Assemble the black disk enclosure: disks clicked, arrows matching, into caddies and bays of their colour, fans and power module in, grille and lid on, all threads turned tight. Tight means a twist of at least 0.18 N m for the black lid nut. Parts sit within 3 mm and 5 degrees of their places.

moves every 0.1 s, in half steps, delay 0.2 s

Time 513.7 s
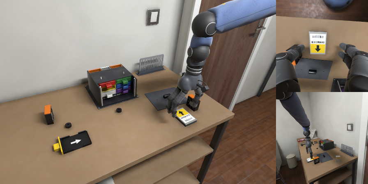C534 R558631410498600499413498451110t500433676i515565678m485566678e658501424

R499550498
R499544498
R499530498502500501500e499518504
R501512498e502506501
R501502496
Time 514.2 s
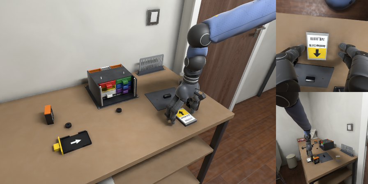C534 R558642411499600499414499449110t500433676i515565678m485566678e654508425

hold
hold
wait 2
Rt500508500i500492500m500491500
Rt500511500i500488500m500487500
Rt500510500i500488500m500487500
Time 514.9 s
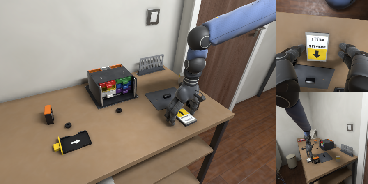C534 R558642410499600499414499449108t500434676i515564678m485565678e654508425

Rt500495500i500488500m500487500
Ri500488500m500487500
Ri500488500m500488500
Rt500502500i500499500m500500501
Rt500517500i500494499m500494500
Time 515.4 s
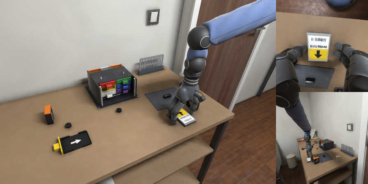C534 R558642410499600499414499449087t500435677i515545678m485544678e654508425

Rt500508500i500496500m500496500
Rt500506500i500495500
Rt500497500i500495500m500495500
Ri500495500m500495500
Ri500495500m500495500
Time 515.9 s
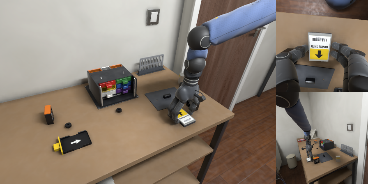C534 R558642410499600499414499449072t500445677i515539678m485539678e654508425

Ri500495500m500495500
Rt500504500i500498500m500498500
Rt500517499i500490498m500490498
Rt500531495i500481494m500480494
Rt500539492i500473491m500473491
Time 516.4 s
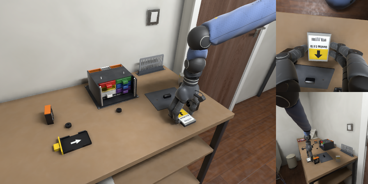C534 R558642410499600499414499449066t500445677i515534678m485534678e654508425

Rt500537492
Rt500539491i500469490m500469490
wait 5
R499494498
hold
hold
R499494498
R499482498500498500500
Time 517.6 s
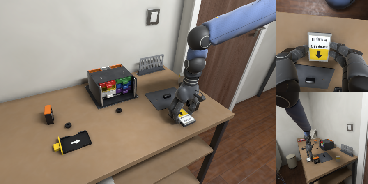C534 R558642410499600499414499449063t500447676i515533678m485533678e654508425

R495468497500494500500
R484462491500480500500
R469464485500464500500
R451472481500444500500e453476506
R440480478500432500500e436476508
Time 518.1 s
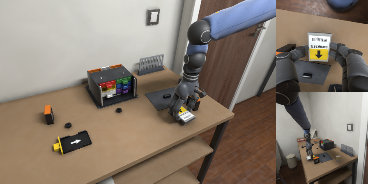C534 R553635409499600499425498434063t500447676i515533678m485533678e652504425

R436484477502426499500e428476508
R436484475502424499500e430480506
R436484475500424500500e427484503
R438484477500426500500e432482500
R436486477500426500500e430480498
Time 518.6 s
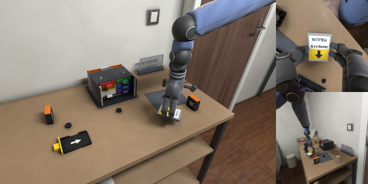C534 R537632403500600498484498401063t500447676i515533678m485533678e633497427

R436488477502426501500e429482495
R436486477501424502500e429482494
R436490475500424500500e431486494
R436492475500424500500e430488492
R436494475502424501500e427486487
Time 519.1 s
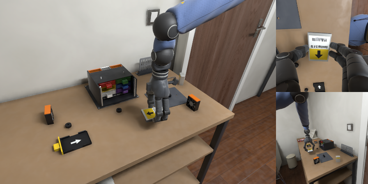C534 R522630398501600498545498411063t500447676i515533678m485533678e613492425

R436494477501426502500e431486486
R436494475500426500500e430484483
R438494477500426500500e429484481
R436496477501424502500e430484477
R436496477501424502500
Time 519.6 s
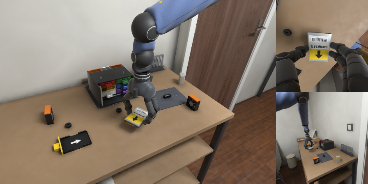C534 R505629393502600499591498459063t500447676i515533678m485533678e592487421

R438496475502424501500
R438496475502426501500
R436496475500426500500
R436496477499424502500e434486468
R436498477501424502500e433480464
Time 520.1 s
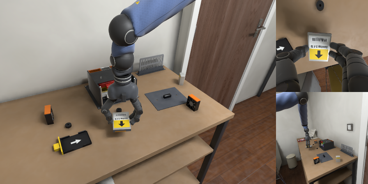C534 R488629387502600500596498527063t500447676i515533678m485533678e574483413

R438498477501424502500
R436500475500424500500
R436500475500424500500
R436502477502426501500
R436502475501426502500
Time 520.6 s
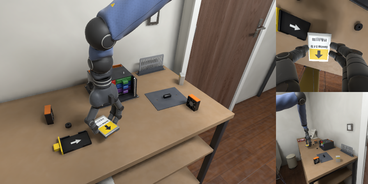C534 R471630381501600501556498583063t500447676i515533678m485533678e556478403

R438502475501424502500e437488450
R438502475499424502500
R436502475500424500500
R440502478500428500500
R444504479501434502500
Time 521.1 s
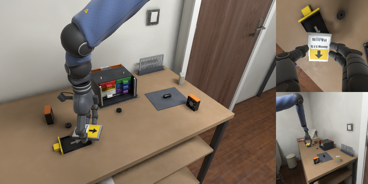C534 R455632375500600501491499600063t500447676i515533678m485533678e539474389

R459502485501450502500
R474500489500468500500
R489496495500484500500
hold
hold
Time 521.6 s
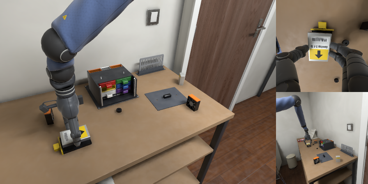C534 R445633372500600501452499588063t500447676i515533678m485533678e530474381

R501496498
hold
R501498498
hold
hold
hold
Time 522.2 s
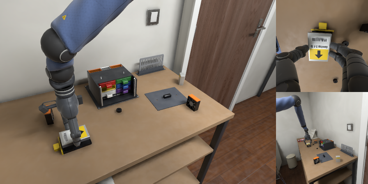C534 R445633372499600501453499588063t500447676i515533678m485533678e531474381

R500506500
R497518503502498501500
R497528503
R499532502
R499530502502500501500
R500524500
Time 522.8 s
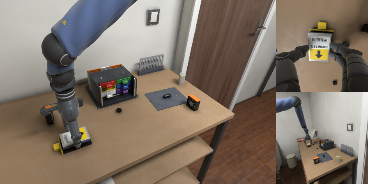C534 R445639373499600502452498588063t500447676i515533678m485533678e529478381

R501522498
R501532498t500540491i500471491m500471491e498542516
R501540498e501550521
R501546498e499550518
hold
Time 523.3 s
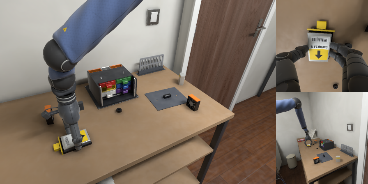C534 R445640373499600502452498588063t500447676i515533677m485533677e529482383

R501544496500500500500
hold
R503544495
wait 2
R502530494
R502516494
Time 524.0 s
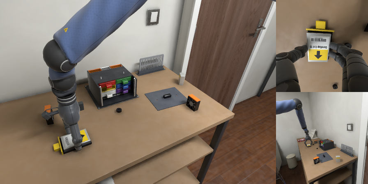C534 R444641374498600503452497588063t500445675i515531676m485531676e529483384

R501492496
R501470498
R501456498
R502454494t500539491i500470490m500470490
R502472494
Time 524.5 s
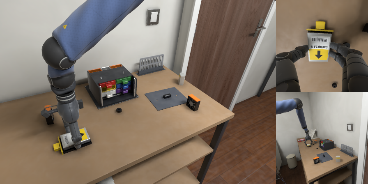C534 R444635374499600503452497588063t500447676i515533678m485533678e531479384

hold
hold
hold
hold
R501496498
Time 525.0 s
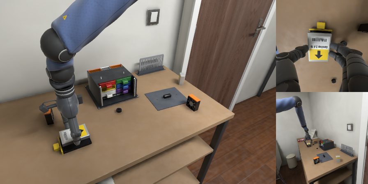C534 R444634374499600502452497588063t500447676i515533678m485533678e532477383

R501502498
R500512500504500501500
R500522500
R500530500504500501500
R500532500
R501530498
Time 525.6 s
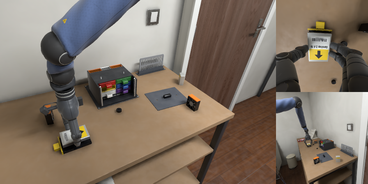C534 R444638374498600505452495587063t500447676i515533678m485533678e530480383

R501522498
R501520496
R501526496
R501532496
R501534496
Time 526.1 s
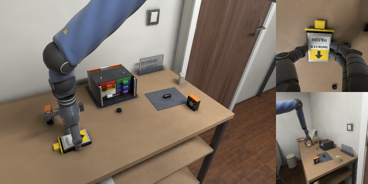C534 R444642375498600505452495587063t500447676i515533677m485533677e529483383

R501534496
Rt500540491i500472491m500472491
hold
hold
R503538495
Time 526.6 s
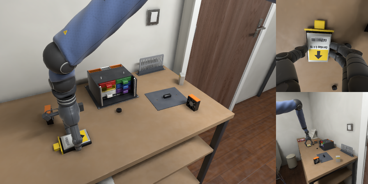C534 R444643375498600504452496587063t500446675i515532677m485532676e528484383

R503542495
hold
hold
hold
R503542495
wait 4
R501520496498500499500t500521498i500486497m500486497
R501500498492500498500t500501500i500499500m500499500
